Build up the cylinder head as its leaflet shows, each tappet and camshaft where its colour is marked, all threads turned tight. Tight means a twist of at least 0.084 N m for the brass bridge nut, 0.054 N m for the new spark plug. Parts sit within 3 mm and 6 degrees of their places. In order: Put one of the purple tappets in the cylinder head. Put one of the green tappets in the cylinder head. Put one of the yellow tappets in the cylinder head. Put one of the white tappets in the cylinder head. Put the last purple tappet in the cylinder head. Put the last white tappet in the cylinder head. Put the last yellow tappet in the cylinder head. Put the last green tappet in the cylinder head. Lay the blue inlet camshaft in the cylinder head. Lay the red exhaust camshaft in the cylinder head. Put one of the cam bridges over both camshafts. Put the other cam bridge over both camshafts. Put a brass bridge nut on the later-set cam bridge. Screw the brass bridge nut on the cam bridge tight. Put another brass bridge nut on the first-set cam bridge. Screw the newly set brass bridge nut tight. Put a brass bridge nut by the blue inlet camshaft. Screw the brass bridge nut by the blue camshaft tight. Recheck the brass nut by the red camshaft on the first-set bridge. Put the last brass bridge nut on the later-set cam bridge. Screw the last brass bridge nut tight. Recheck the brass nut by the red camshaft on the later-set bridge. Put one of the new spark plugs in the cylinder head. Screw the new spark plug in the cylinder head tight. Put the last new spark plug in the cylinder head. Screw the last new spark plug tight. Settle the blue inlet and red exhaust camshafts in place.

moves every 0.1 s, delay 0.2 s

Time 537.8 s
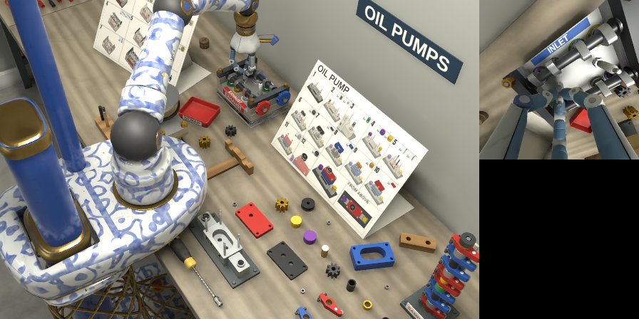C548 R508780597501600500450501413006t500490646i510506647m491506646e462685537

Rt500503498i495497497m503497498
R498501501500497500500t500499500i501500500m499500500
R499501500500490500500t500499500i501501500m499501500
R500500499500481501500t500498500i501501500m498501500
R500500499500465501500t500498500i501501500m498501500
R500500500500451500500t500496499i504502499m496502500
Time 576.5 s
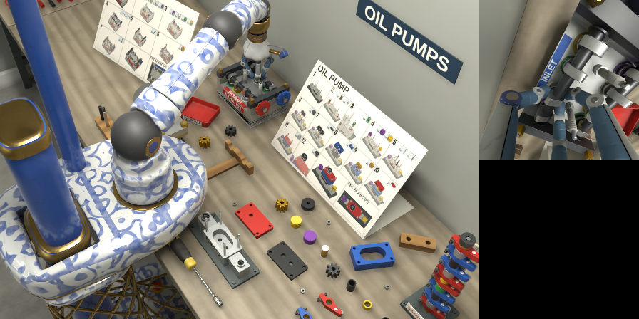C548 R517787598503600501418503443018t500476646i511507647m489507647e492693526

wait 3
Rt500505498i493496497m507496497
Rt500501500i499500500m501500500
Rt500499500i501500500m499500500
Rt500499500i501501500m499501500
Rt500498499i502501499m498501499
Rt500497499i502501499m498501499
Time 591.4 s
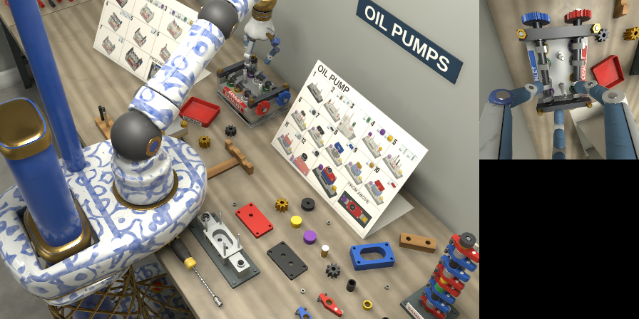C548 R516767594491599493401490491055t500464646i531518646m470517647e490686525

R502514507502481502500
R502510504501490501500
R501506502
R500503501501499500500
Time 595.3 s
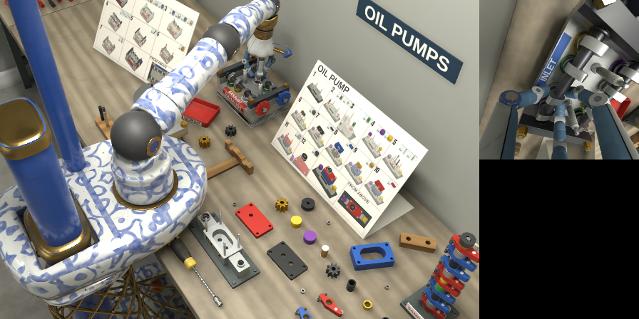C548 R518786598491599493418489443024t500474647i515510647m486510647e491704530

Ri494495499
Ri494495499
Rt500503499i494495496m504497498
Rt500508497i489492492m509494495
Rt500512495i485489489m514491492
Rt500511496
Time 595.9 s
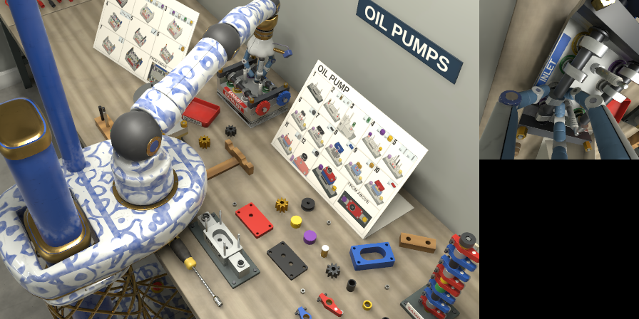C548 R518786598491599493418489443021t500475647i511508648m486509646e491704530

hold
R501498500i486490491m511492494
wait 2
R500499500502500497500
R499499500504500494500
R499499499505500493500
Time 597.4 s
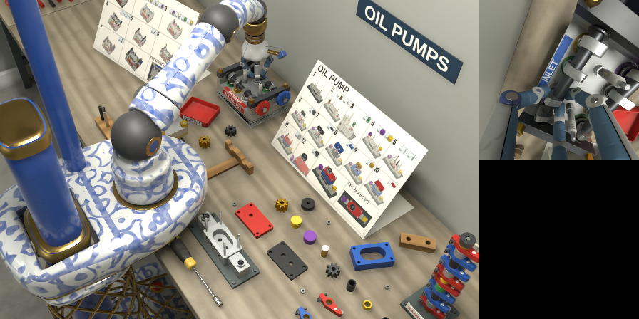C548 R517787598506600504418507444018t500476646i511507647m487508646e490688526

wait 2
Rt500504499i496497498m504498499
Rt500499500i499500500m500499500
Ri501500500m499500500
Rt500498500i501501500m498501500
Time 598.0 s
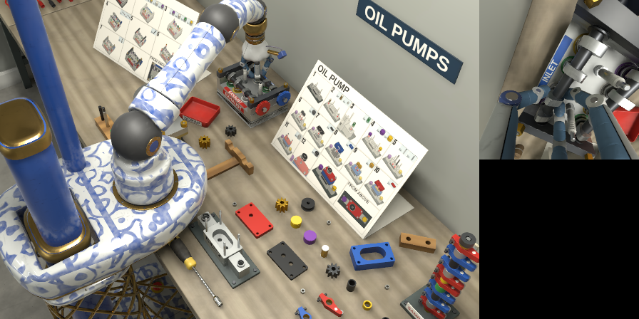C548 R517786598506600504418507444019t500475646i511508647m487508646e490688526

R500500500t500498500i502501500
Rt500497500i502501500m497501500
Rt500492500i511506499m489506500
Rt500487500i518509499m485508500
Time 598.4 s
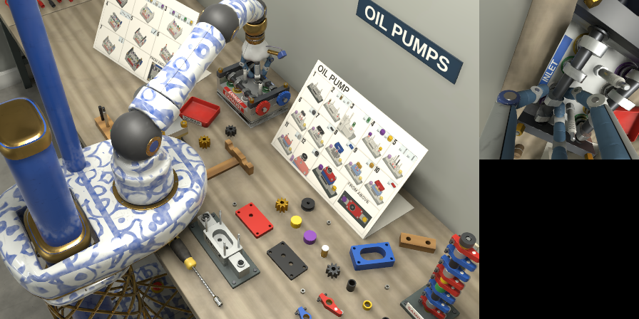C548 R517786598506600504418507444024t500473646i513509648m486509646e490688526

Rt500490500m486508500
Rt500495500
Rt500501500
Rt500503500m498501501
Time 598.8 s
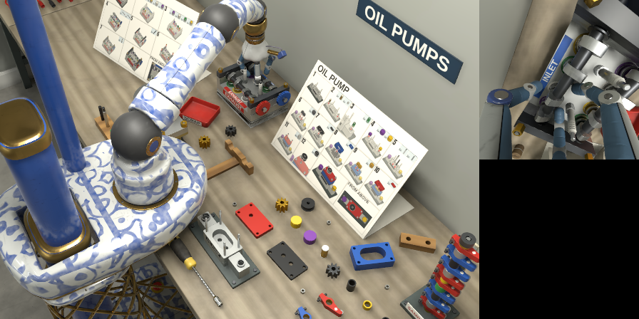C548 R517786598506600504418507444053t500461647i528517647m472517646e490688526

Rt500503500
hold
Rm499500500
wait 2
R500492500
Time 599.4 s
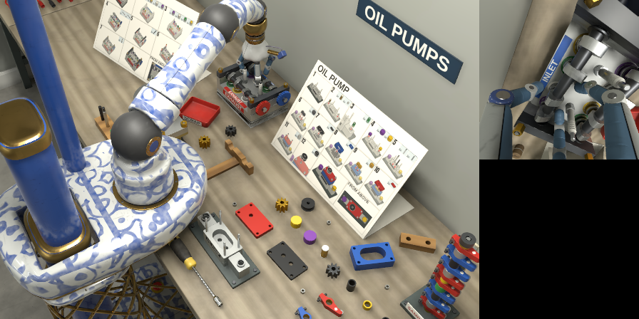C548 R517786598506600504418507444055t500464647i531518647m469518647e490688526

R500483500500502500500
R499476499501512500500
R499474498502525500500
R498477496502538501500
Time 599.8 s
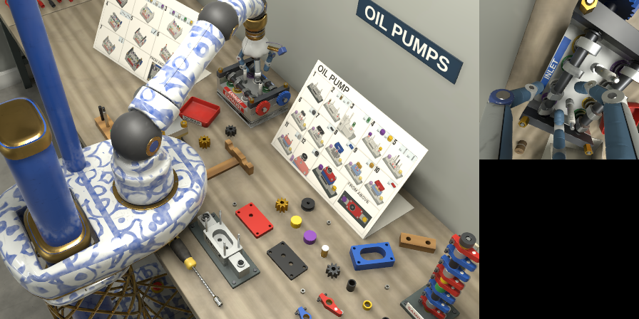C548 R517782598506600504416508447056t500464647i531518647m469518647e490686525

R498481494503547502500
R498486492504551502500
R496489491504552501500
R496492491504553501500e482484499
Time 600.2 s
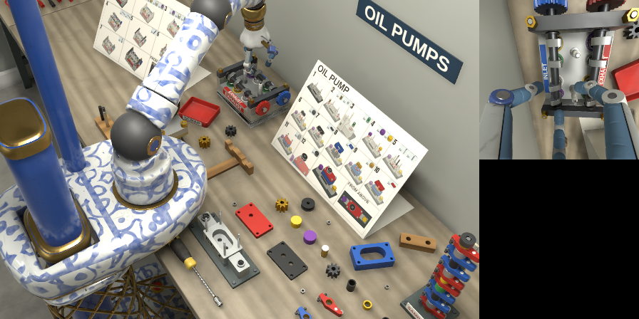C548 R517772596507600505400507506056t500464647i531518647m469518647e486677523

R496494490505553502500e482485499
R495497489505552502500e483486498
R495498488505552502500e484488499
R495500489505552503500e484489499
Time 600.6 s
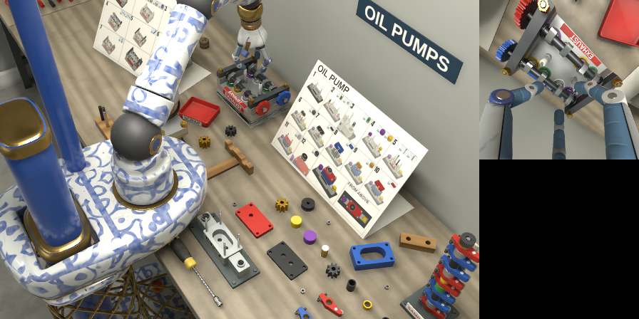C548 R515769592509599506436501577056t500464647i531518647m469518647e479670522

R495501488506552503500e483491500
R495503487506552503500
R495503487505551503500
R495505487505548503500
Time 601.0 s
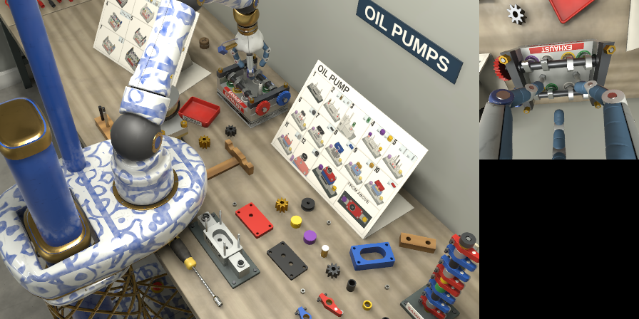C548 R513769586510599508510491599056t500464647i531518647m469518647e471665522

R495507487505543502500
R495508488504532502500
R496508491502522501500
R498507494501512501500
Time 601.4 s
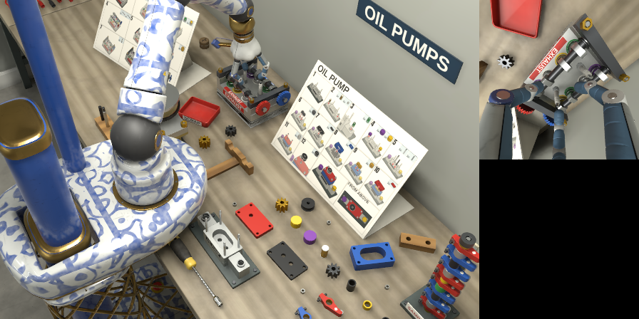C548 R510772581512599509571486569056t500464647i531518647m469518647e464662522

R499506497501505501500
R500503499500501500500
hold
hold
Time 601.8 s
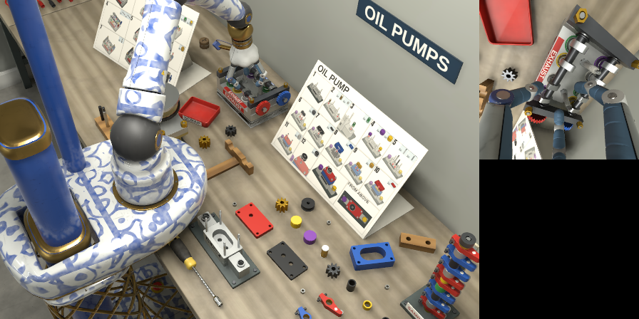C548 R510775578512599509582485556056t500464647i531518647m469518647e463662522

hold
hold
R501505500
R502511499499500501500
R501514499
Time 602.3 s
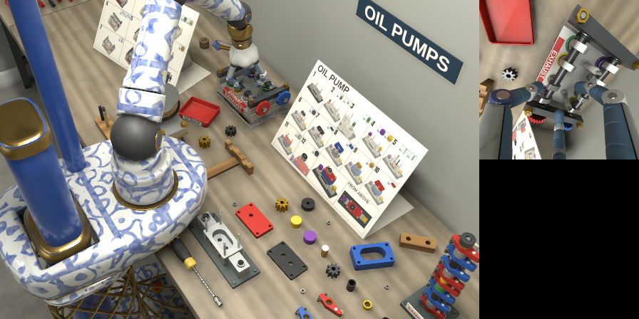C548 R510775579512599508581485556056t500464647i531518647m469518647e462662522

R500516499
R500515499
R501514500
R501510500
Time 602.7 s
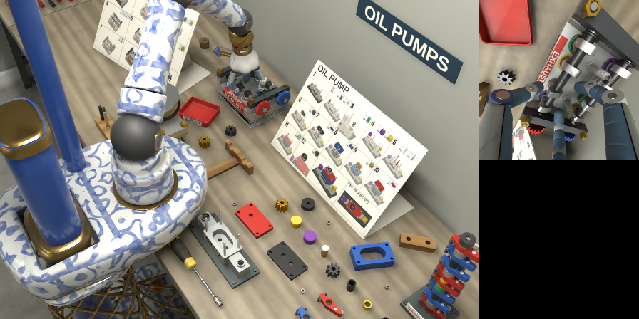C548 R510782578511599507582487556056t500464647i531518647m469518647e464666525

R500506500
hold
hold
hold
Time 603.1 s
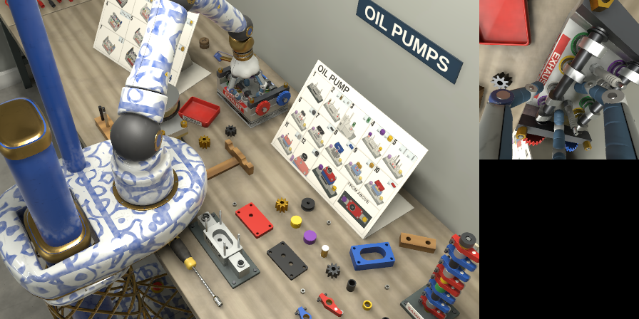C548 R510786578511599507582487556056t500464647i531518647m469518647e465668526

Rt500505500i496497500m504497500
hold
Rt500505500i496497500m504498500
Rt500505500i496498500m505498500
Rt500505500i496498500m505498500
Rt500505500i496498500m504498500
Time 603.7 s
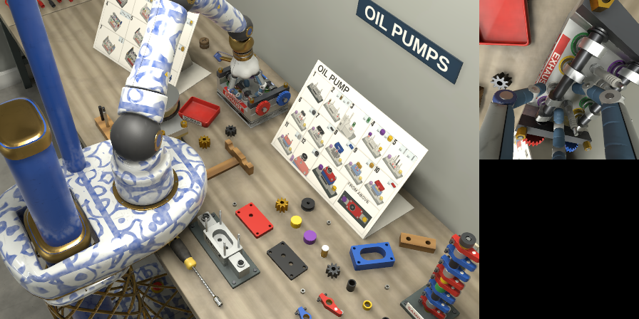C548 R510786578511599507582487556047t500469647i527516647m472516647e465668526

Rt500505500i496498500m504497500
Rt500505500i496498500m504497500
Rt500505500i496498500m504497500
Rt500499500i496498500m505498500
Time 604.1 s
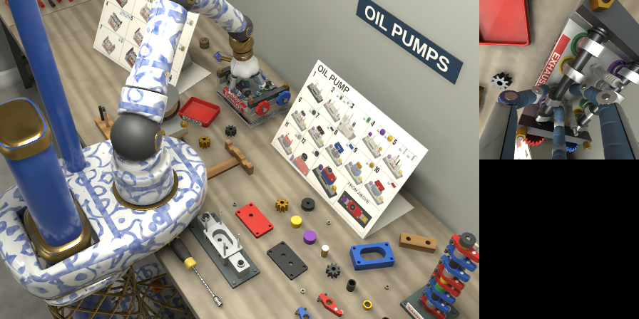C548 R510786578511599507582487556037t500474647i523513647m477514647e465668526

Rt500499500i496497500m505498500
Ri496497500m505497500
Ri496497500m505497500
Ri495497500m505497500
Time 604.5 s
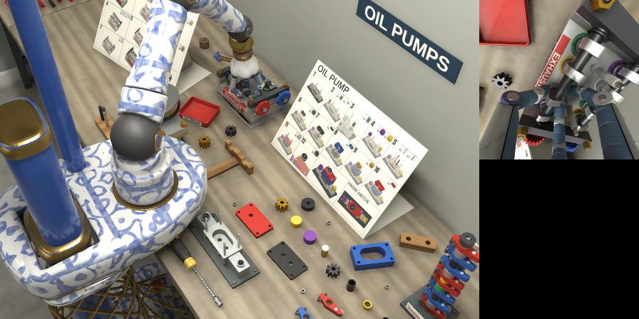C548 R510786578511599507582487556029t500475647i519511647m482511647e465668526

Ri495497500m505497500
Ri495497499m505496499
Ri494496499m501499499
Ri494496499
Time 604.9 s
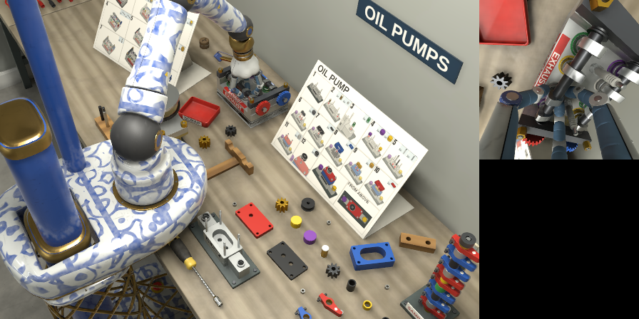C548 R510786578511599507582487556024t500474647i515509647m486509648e465668526

hold
Ri494495499
Ri494495499
Rt500504498i496496497m504497498
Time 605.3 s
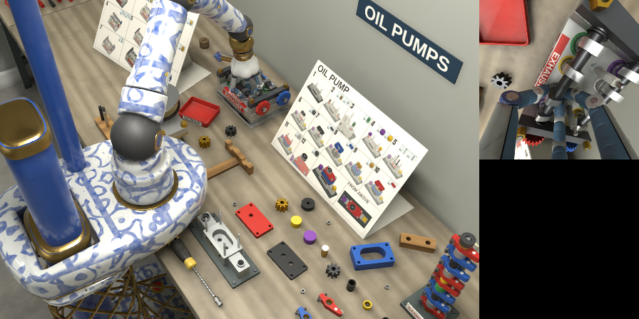C548 R510786578511599507582487556022t500474647i511508648m485509647e465668526

Rt500508497i492493494m509494495
Rt500512495i487490490m514491492
Rt500512496i485489490m516491492
Rm515491492
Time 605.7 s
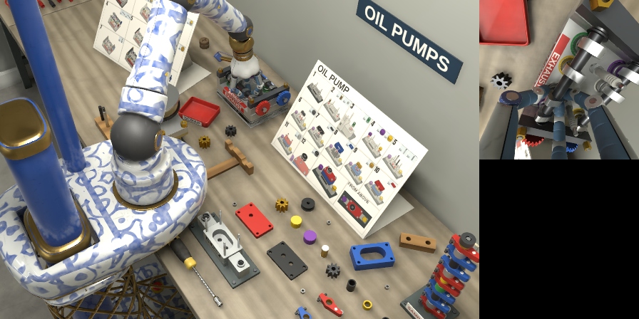C548 R510786578511599507582487556019t500475647i510508648m486509647e465668527

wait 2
R500499500498500504500
R501499501496500507500
R501500501495500507500
R501500501495500507500
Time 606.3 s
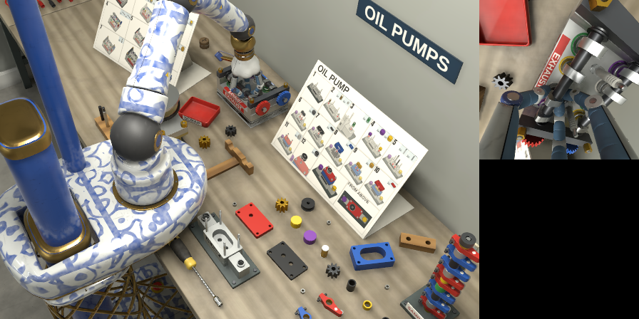C548 R510786578507600505582491556018t500476647i509508647m487508647e466669527

R502499501495500508500
R502499501496500507500
R501499500497500504500
Rt500512495i486490491m514493493
